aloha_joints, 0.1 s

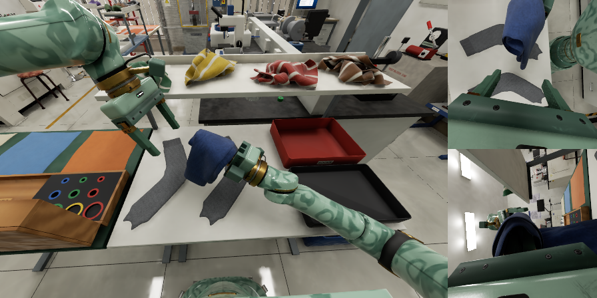R joints 32 34 -52 125 -13 -1 144, 437 24 228, 44 85 29, 13 26 -96, 5. L joints 122 45 -99 108 149 -91 -21, 446 126 253, -11 -36 -93, -95 31 0, 86. Torso joints 270. Base. Head -3 48. Camera 173 -4 503, 67 -3 -74, -5 -100 0
[2.124, 0.786, -1.727, 1.891, 2.599, -1.582, -0.361, 0.78, 0.563, 0.590, -0.903, 2.182, -0.231, -0.012, 2.506, 0.05, 0.270, 0.000, 0.000, 0.000, -0.051, 0.836]

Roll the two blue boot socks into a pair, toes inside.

[2.124, 0.786, -1.727, 1.891, 2.599, -1.582, -0.361, 0.78, 0.558, 0.584, -0.899, 2.182, -0.057, -0.014, 2.645, 0.00, 0.270, 0.000, 0.000, 0.000, -0.054, 0.838]
